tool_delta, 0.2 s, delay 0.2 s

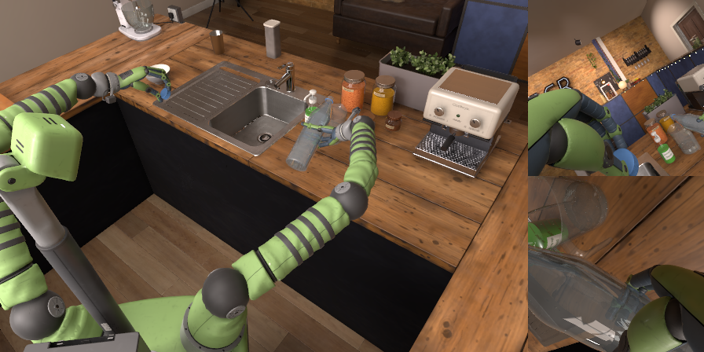R 91 920 1218, -88 0 48, 12 97 21, 72, tips 10 6 148, 24 93 144, 6 94 145. L -399 678 1150, 51 79 35, -65 62 -45, 32, tips 16 -18 147, 24 -66 144, 6 -65 144. Camera 1110, -6 69 72, 100 8 0

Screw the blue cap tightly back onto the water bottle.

R500511500499500488485t506531501i497466494m500479496 L500500500500500500485t501485501i498510497m500504498
